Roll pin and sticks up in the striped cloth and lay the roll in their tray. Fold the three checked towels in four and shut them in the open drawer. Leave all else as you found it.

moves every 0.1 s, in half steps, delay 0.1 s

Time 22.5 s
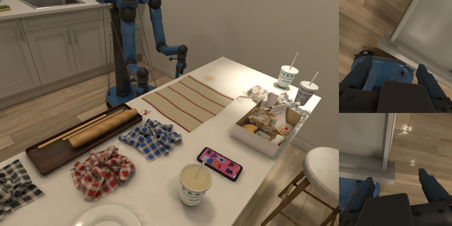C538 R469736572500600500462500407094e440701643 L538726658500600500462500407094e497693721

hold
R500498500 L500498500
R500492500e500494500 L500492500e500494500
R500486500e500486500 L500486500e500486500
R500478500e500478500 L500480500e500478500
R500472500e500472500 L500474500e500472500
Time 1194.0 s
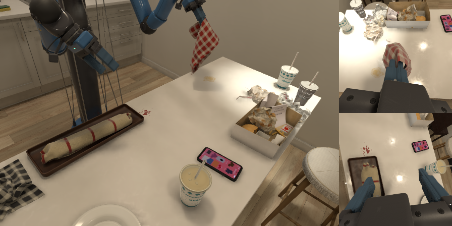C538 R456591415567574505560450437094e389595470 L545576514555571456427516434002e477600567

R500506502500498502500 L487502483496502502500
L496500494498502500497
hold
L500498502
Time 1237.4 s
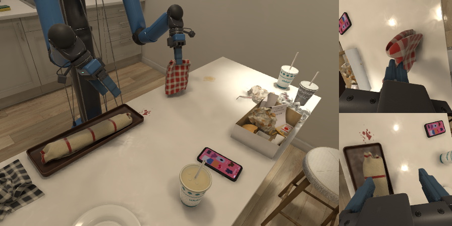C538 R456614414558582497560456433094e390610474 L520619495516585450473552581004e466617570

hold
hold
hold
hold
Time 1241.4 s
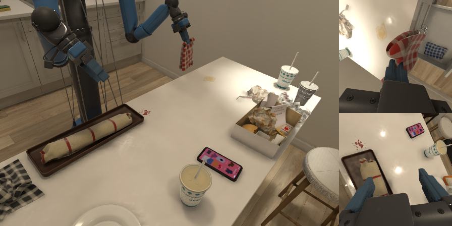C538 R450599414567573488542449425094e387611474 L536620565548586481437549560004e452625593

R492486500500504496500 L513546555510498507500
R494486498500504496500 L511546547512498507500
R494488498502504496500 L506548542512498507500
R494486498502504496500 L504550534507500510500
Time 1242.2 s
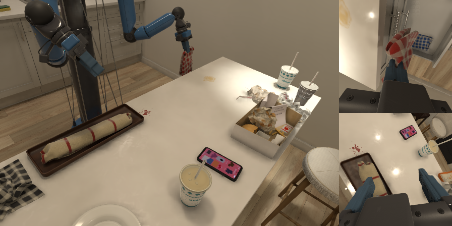C538 R448593413571569484533447422094e385611473 L539644584533594491430531565004e449625596

R494486500500504498500 L497568514499504516500
R494486498502504496500 L497568512499504518500
R494488498502504496500 L499564510499502516500
R494486500500504496500 L498560504499502514500
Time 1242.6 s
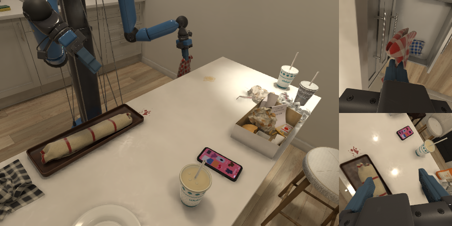C538 R447590413572567482529447421094e385611473 L539659587520597489429522567004e451625596

R494486500500504496500 L498556502499502510500
R494486500500504496500 L498552502500502506500
R494486500500504496500 L498550500
R494486500500504496500 L498548500500500502500
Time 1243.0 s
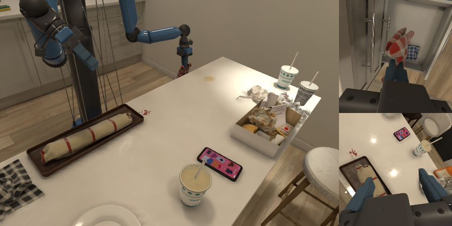C538 R445587413573565479525446420094e384611472 L538672587513598488429518568004e451625597

R494488498500504496500 L500546500
R496490498500504498500 L502536500500500502500
R496492500502504498500 L500524500
L500512500
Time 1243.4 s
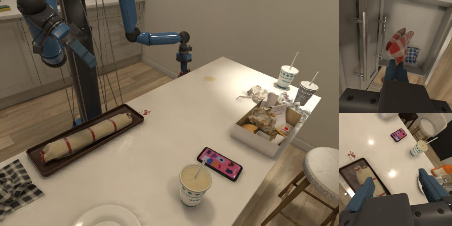C538 R444585413574563477521445419094e384611472 L539681587512599488428517568004e452625597

hold
hold
L498498500
hold
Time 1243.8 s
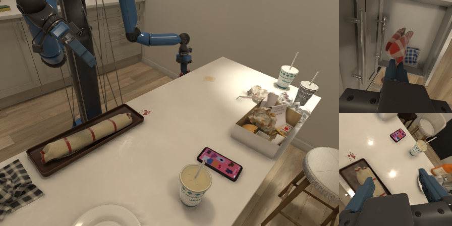C538 R444585413574563477521446419094e383611472 L538682587512599488428517568004e452625597

hold
R500502500 L500502500
R500510500e500510500 L500510500e500510500
R500520500e500522500 L500520500e500524500
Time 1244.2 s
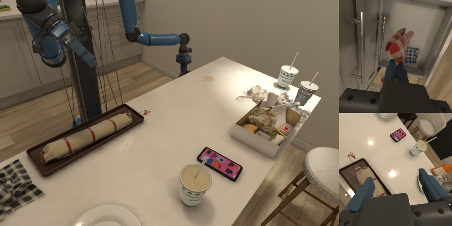C538 R444586413574563477521446419094e383612472 L538683587512599488428517568004e452625597

R500532500e500534498 L500532500e500534500
R500540500e500540502 L500540500e500540500
R500550500e498546506 L500550500e500542500
R500548500e498546506 L500548502e500542500
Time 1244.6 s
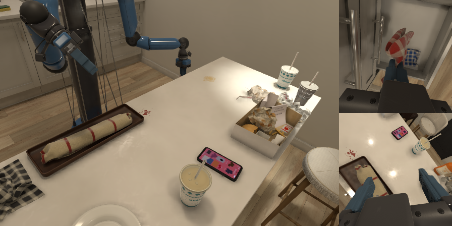C538 R444595413574563477521446419094e383621473 L538692587512599488428517568004e452634597

R500544500e498544502 L500544502e500540500
R500540500e500542502 L500542500e500540500
R500538500e500540498 L500538500e500540500
R500538500e500540498 L500536500e500540500
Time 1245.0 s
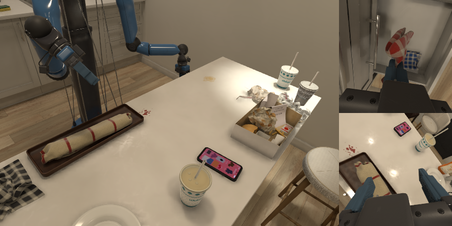C538 R444604413574563477521446419094e383630473 L538702587512599488428517568004e452643597

R498540500e500540500 L500540500e500540500
R498538500e500540500 L500538500e500540500
R500538500e500540500 L500538500e500540500
R500538500e500540500 L500540500e500540500
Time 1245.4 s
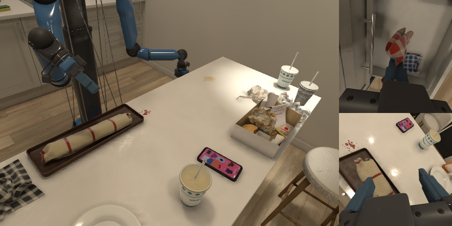C538 R444612413574563477521446419094e383637473 L539709587512599488428517568004e452649597

R500540500e500540500 L498540500e500540500
R500538500e500540500 L498538500e500540500
R500538500e500540500 L500538500e500540500
R500538502e500540500 L500538500e500540500
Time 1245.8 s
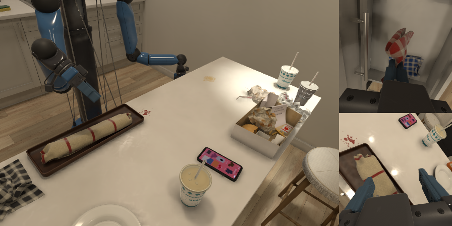C538 R444622413574563477521446419094e383648473 L538719587512599488428517568004e452661597

R500540502e500540500 L500540500e500540500
R500538500e500540500 L500538500e500540500
R500534500e502538496 L500534502e500540500
R498524500e504532492 L500522502e500538500
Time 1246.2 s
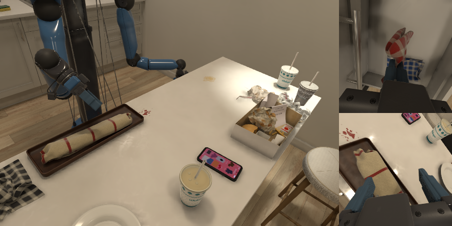C538 R444630413574563477521446419094e383654473 L538727587512599488428517568004e452667597

R498510500e502518494 L500510500e500522500
R500502500
L500500500
hold
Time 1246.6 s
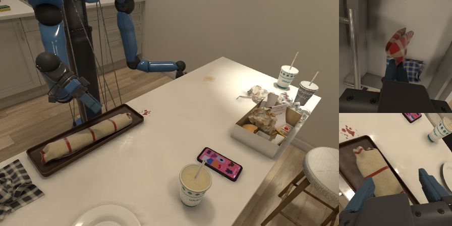C538 R444632413574563477521446419094e384658472 L538729587512599488428517568004e452672597

hold
hold
hold
hold
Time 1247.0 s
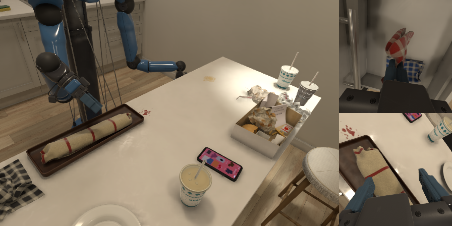C538 R444632413574563477521446419094e384658472 L538729587512599488428517568004e452672597

hold
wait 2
L506506494498500498500
L513510485496500494500
L519514479491500490500
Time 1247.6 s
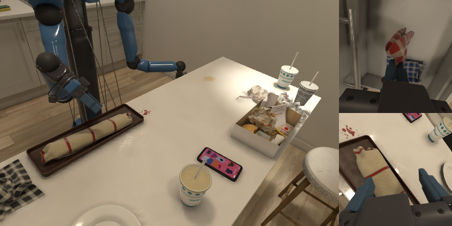C538 R444632413574563477521446419094e384658472 L539730586513598487429518568004e452672596

L521520475489500489500
L519522479489500489500
L515520483489500491500
L511520487492498492500
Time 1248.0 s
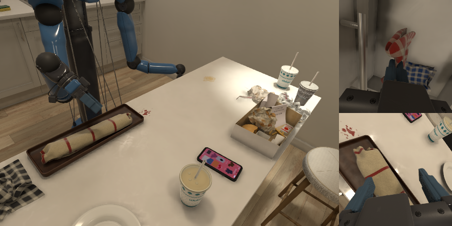C538 R444632413574563477521446419094e384658472 L544734581521596480431529566004e452672596

L512522491496498492500
L508522494496500494500
L504522496496500494500
L500522500
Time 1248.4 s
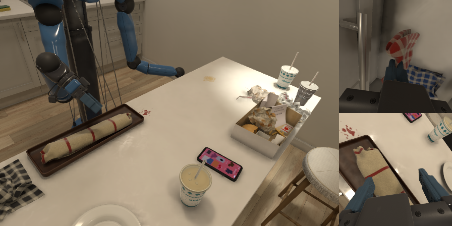C538 R444632413574563477521446419094e384658472 L546739579525594476432535564004e452672596

L494524504500500500500
L489524511
L485526515502500502500
L481526517502500504500
